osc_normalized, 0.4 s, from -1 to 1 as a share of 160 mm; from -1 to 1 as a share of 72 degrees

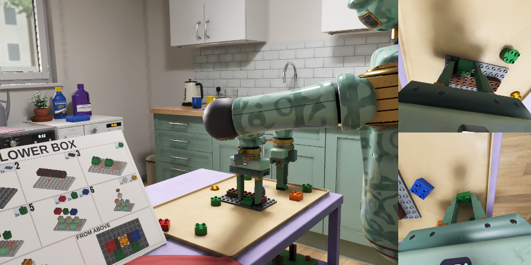R 441 -179 30, 1 1 -100, 2 -100 -1, 31. L 463 28 34, 0 1 -100, 99 -13 0, 47. Base. Camera -2 983 401, 55 -82 -16, -83 -55 -3

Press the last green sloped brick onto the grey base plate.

[0.006, 0.023, 0.104, 0.000, 0.002, -0.049, 1.00, 0.008, 0.062, 0.090, 0.000, 0.001, 0.028, 0.14, 0.000, 0.000, 0.000]
